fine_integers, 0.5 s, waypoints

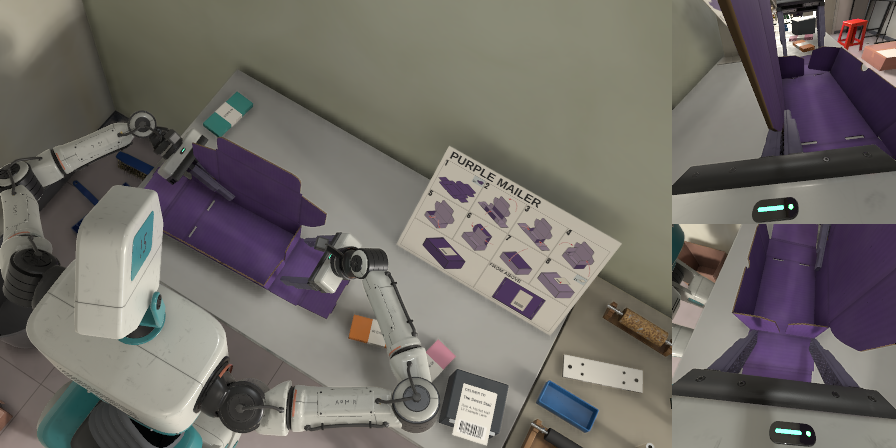R 418 -150 62, 2 60 -80, 100 1 4, 97. L 492 83 38, 1 -89 -45, -100 -1 0, 2. Base. Camera -180 -405 1686, 40 13 -91, 48 -87 9
41838,-15016,6184,-18401,-18782,-6547,9685,49220,8275,3833,15595,-15359,9544,241,0,0,0

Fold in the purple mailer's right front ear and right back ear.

41684,-16000,9410,-20193,-20494,-4627,9686,49225,8327,3567,15638,-15390,9527,23,17,0,0
